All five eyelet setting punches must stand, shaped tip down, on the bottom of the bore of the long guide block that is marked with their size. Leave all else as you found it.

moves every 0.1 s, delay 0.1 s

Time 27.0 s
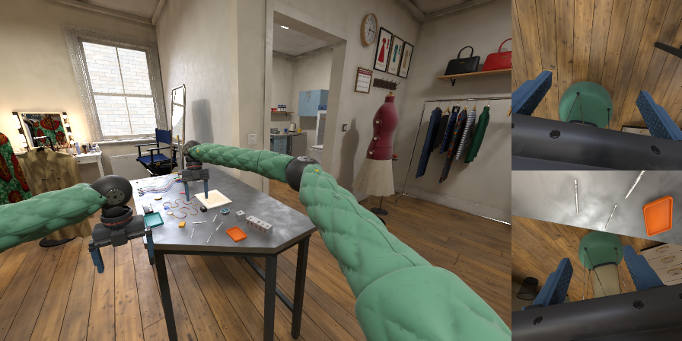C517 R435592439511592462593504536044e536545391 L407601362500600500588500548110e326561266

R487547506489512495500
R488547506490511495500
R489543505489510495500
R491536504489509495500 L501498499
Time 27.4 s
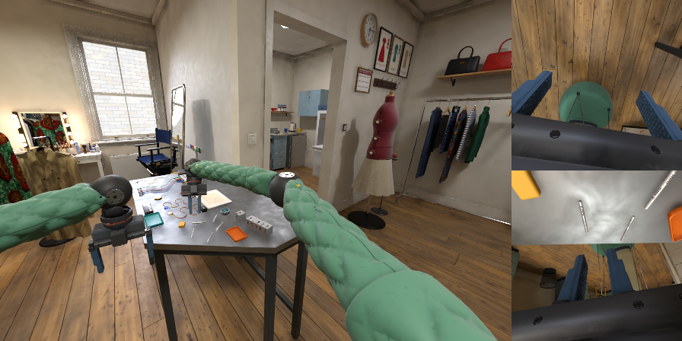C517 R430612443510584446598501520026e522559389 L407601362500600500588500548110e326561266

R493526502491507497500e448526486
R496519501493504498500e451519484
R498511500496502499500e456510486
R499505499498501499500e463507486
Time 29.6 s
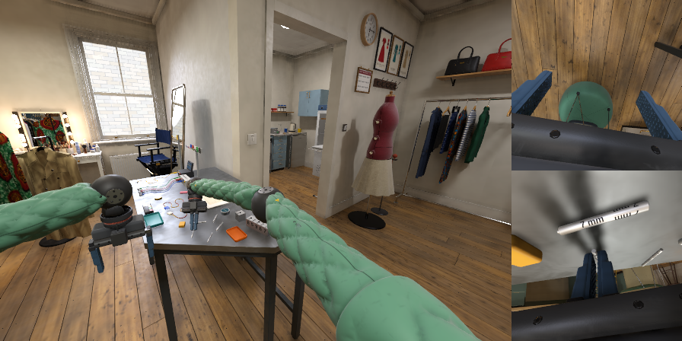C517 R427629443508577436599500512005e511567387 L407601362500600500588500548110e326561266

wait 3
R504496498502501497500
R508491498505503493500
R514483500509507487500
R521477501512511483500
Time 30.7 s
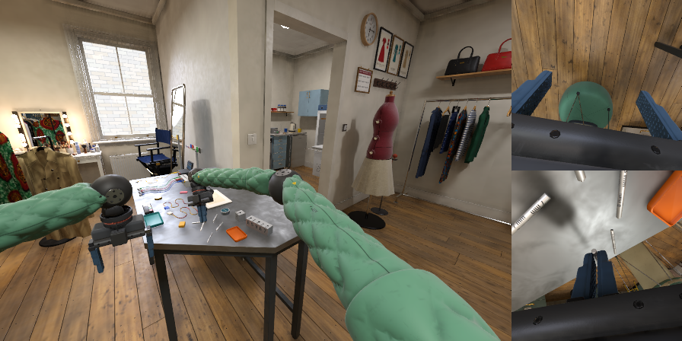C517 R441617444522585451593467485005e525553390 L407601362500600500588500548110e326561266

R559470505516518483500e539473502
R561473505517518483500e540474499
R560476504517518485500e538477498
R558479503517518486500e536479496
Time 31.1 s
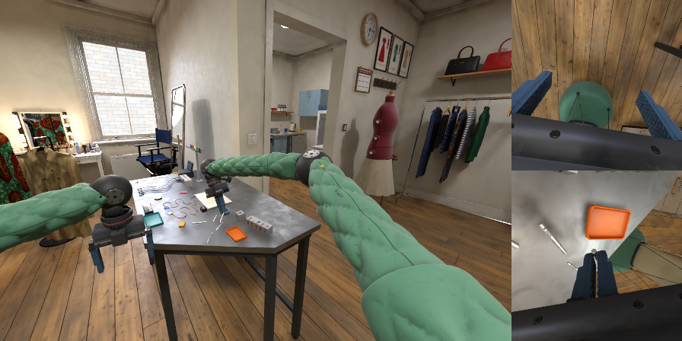C517 R468605446533588467572453449005e552535390 L407601362500600500588500548110e326561266

R558482502518518487500
R558486500519518487500
R559492499520518488500
R556497499520518489500
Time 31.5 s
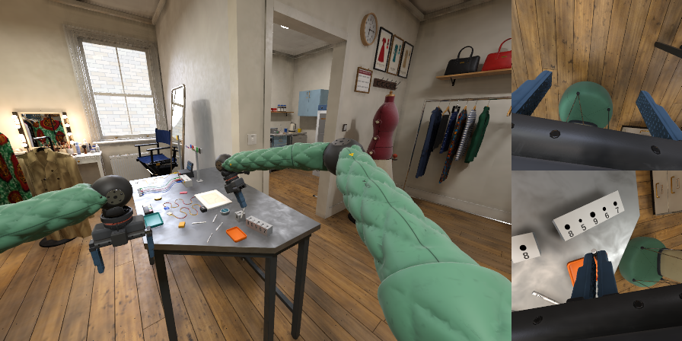C517 R489601447541589479550458424005e567528387 L407601362500600500588500548110e326561266

R547502497521518490500e526493493
R536506495521518491500e518494494
R523508492520515493500
R515509492519513494500
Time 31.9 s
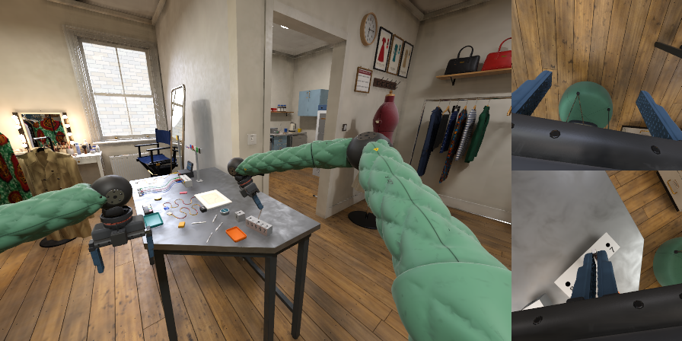C517 R507603446550587493523479405005e582523382 L406601362500600500588500548110e325561266

R509508493516509495500
R505505494512506496500
R502502495507503498500
R501501497503501499500
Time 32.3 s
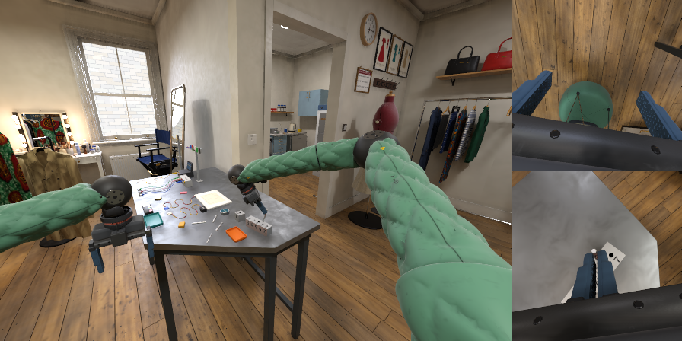C517 R511606443555583505511499401005e587522381 L407601362500600500588500548110e326561266

R500499498501500499500
hold
R499498499
R500498499
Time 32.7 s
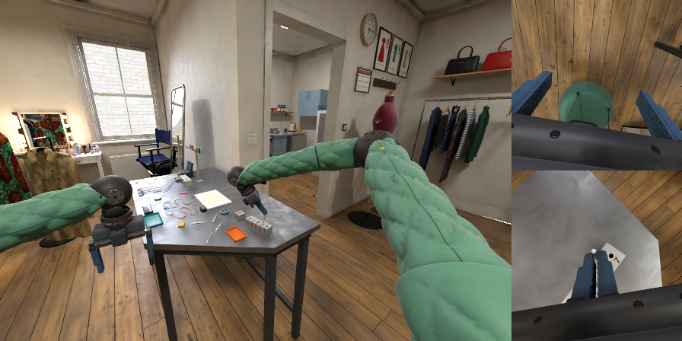C517 R511607443556583506511499401005e586522381 L407601362500600500588500548110e326561266

hold
hold
R499498498
R499497498
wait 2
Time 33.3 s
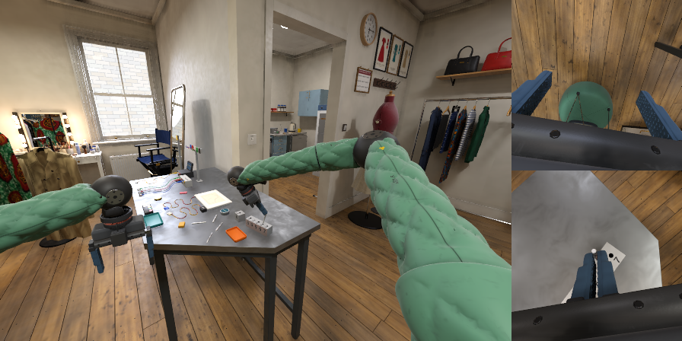C517 R511606443556583506511499401005e586521381 L407601362500600500588500548110e326561266

hold
R499500499
R499501499
R499502498
R500501498
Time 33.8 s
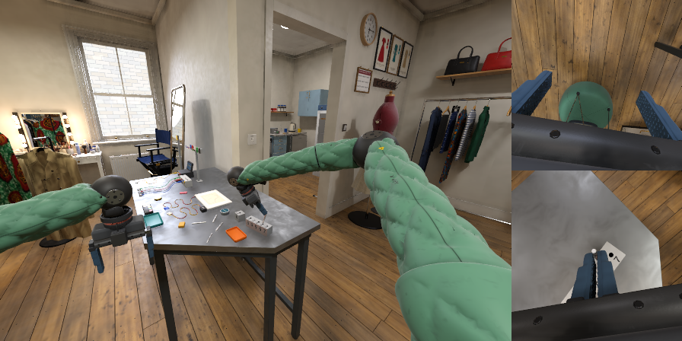C517 R510607443556583506511499401005e586522381 L407601362500600500588500548110e326561266

R499500498
R499499499
R499499499
hold
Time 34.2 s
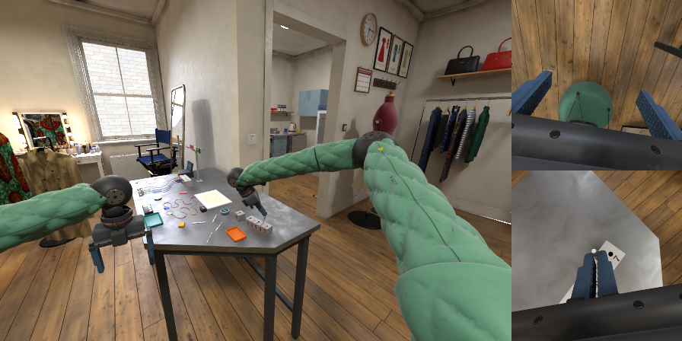C517 R510608443556583506511499401005e586522381 L407601362500600500588500548110e326561266

R500499498501500498500
R499499498501500496500
R497500498501500493500
R495500499501500490500
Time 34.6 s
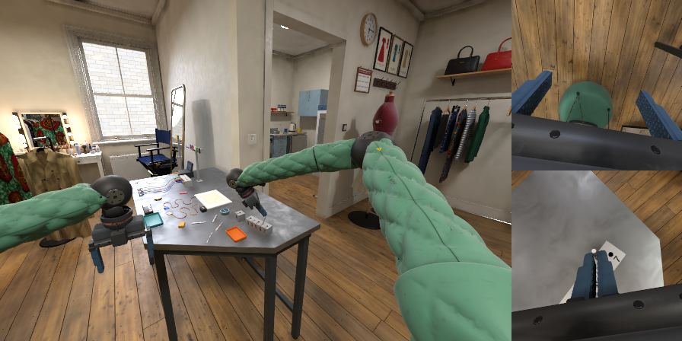C517 R510608443559581506511500401005e583522382 L407601362500600500588500548110e325561266

R494500498502500487500
R493500498502500486500
R494500498502500488500e463500506
R496499498501500491500
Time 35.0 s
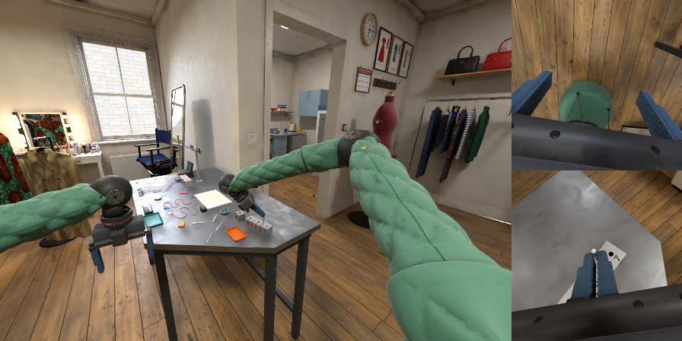C517 R508609443572569508511500401005e571521384 L407601362500600500588500548110e326561266

R498498498
hold
hold
hold
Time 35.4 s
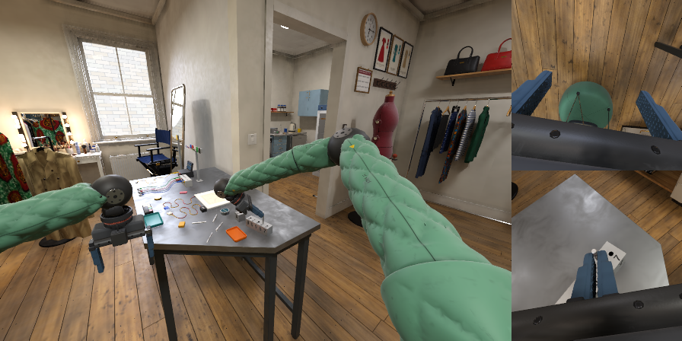C517 R507609443576565508511500401005e568520384 L407601362500600500588500548110e326561266

R500498498500500499500
hold
R499500499
R500504499
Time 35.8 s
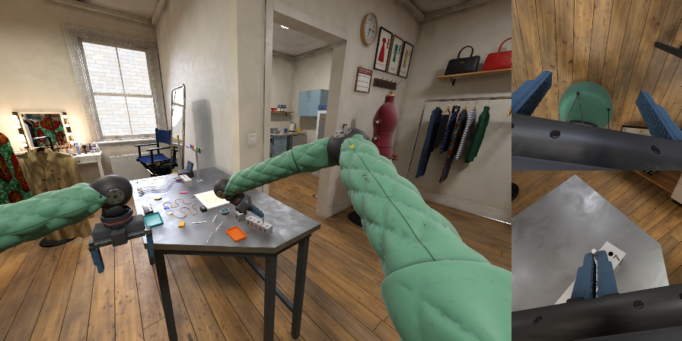C517 R507610443576564508511500401005e568520384 L407601362500600500588500548110e326561266

R500508499
R500510499
R499508499
R500505498
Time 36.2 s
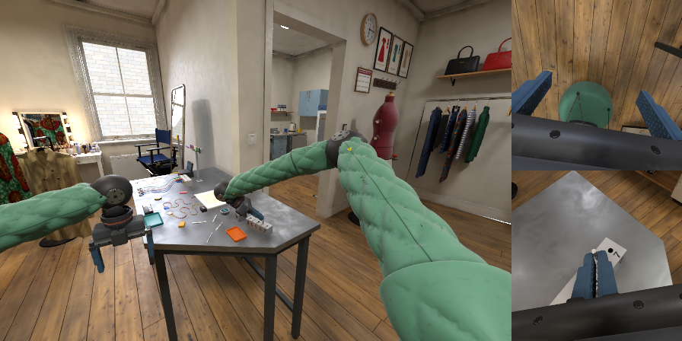C517 R507614443576564508511499401005e567522385 L407601362500600500588500548110e326561266

R500502498501500500510
R500500498500500500508
hold
hold
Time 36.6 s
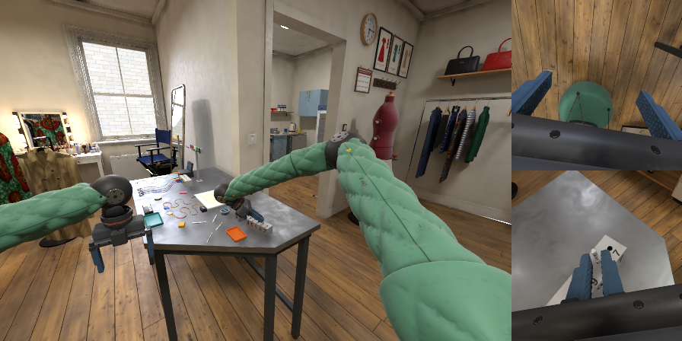C517 R507615443576564508511499401013e567523386 L407601362500600500588500548110e326561267

hold
R500498499
hold
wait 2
R496495498497501503500
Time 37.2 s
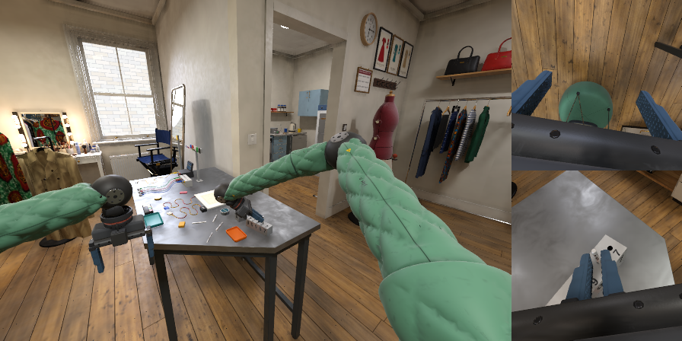C517 R507615443576564508511499401013e567523386 L407601362500600500588500548110e326561266

R491492497492502507500
R484489497486501510500
R478488496481500513500
R470487495477496515500
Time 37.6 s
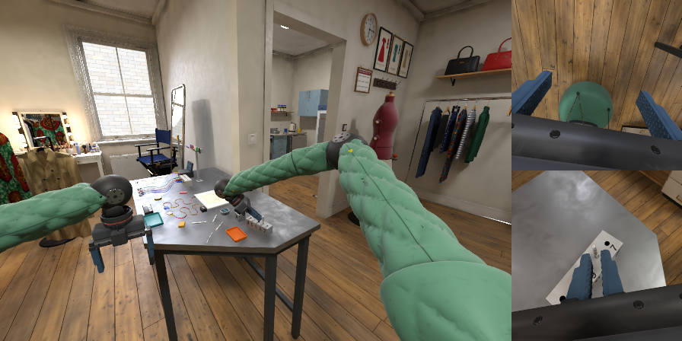C517 R502612442569572497510486401013e568525386 L407601362500600500588500548110e326561267

R465488495475491516500
R462492494473486518500
R460496494471482521513e475523508
R460501493472480523500e474525508
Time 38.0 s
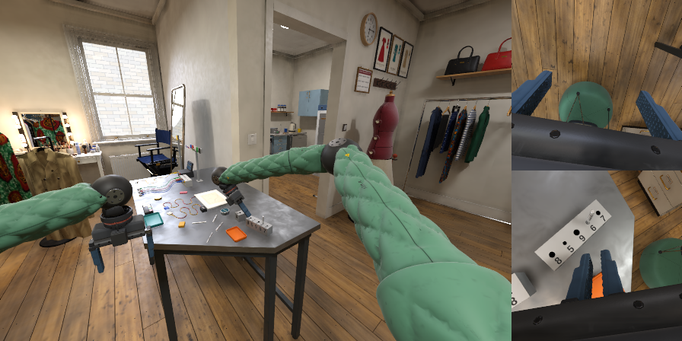C517 R488609441552582477531457415013e563530388 L407601362500600500588500548110e326561266

R459503493474479525500
R462507493477479526500
R462509493478479528500
R462511494480479530500
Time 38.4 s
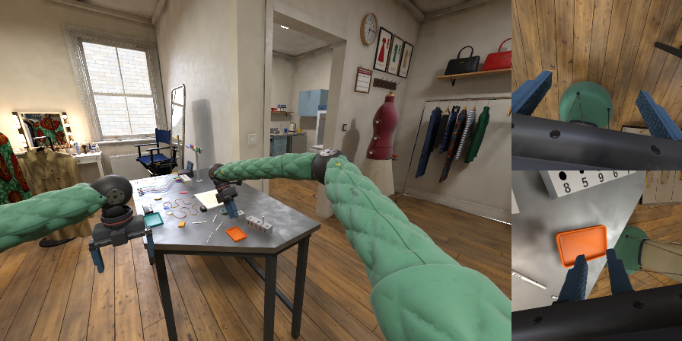C517 R472611439531586459570450449026e558541390 L407601362500600500588500548110e326561266

R463513495482480531500
R465515495484482531500e478537503
R468514495487486529500
R473511495491491525500
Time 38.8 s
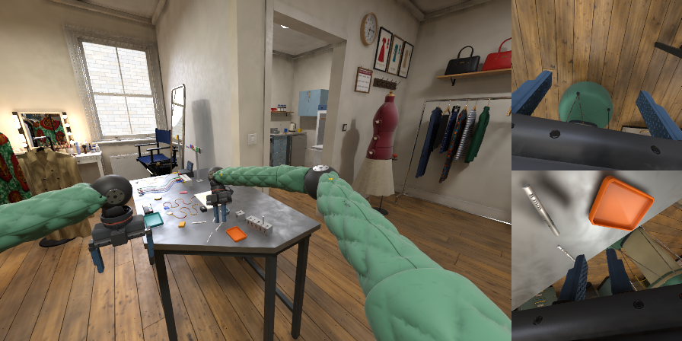C517 R457617437507582443596478481026e553554392 L407601362500600500588500548110e326561266

R481510496494495518500
R488506497496498511500
R492503498498499505500
R496500499499500502500
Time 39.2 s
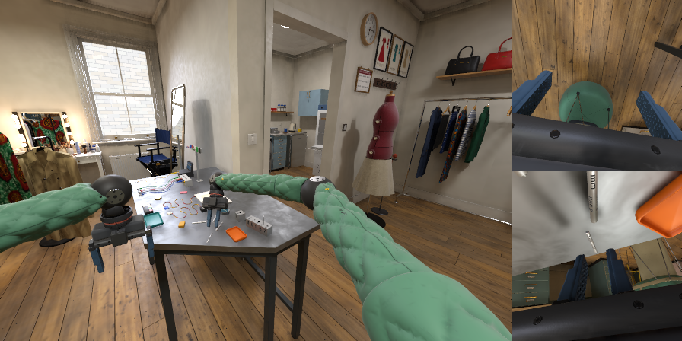C517 R449621436493577437599499489026e552561392 L407601362500600500588500548110e326561266

hold
hold
hold
R500505495500500500496
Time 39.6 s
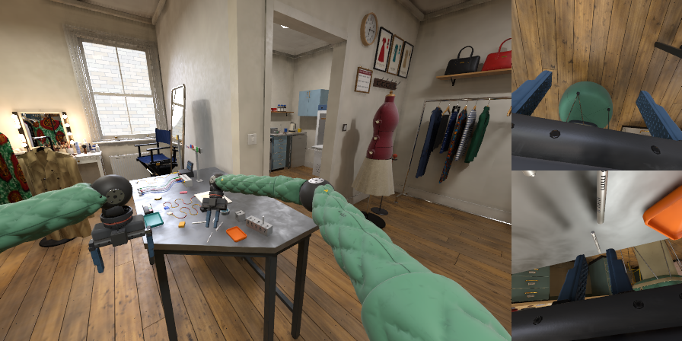C517 R449621437493577436599500489026e552561392 L407601362500600500588500548110e326561266

R500513492501501499490
R500516492
R500513495500500500500
R500508496
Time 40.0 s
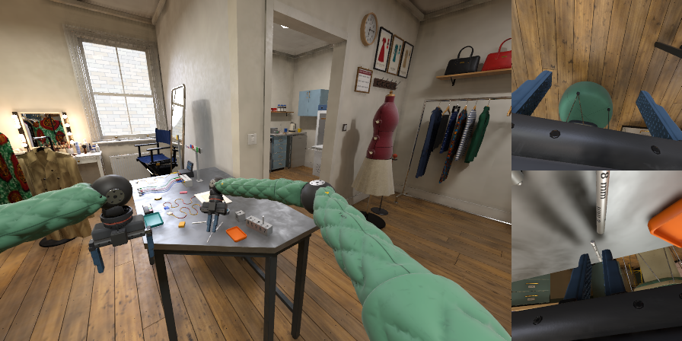C517 R449627434493577436599500489016e553564392 L407601362500600500588500548110e326561266

R500504497
hold
R500499499
R500499499500500500484
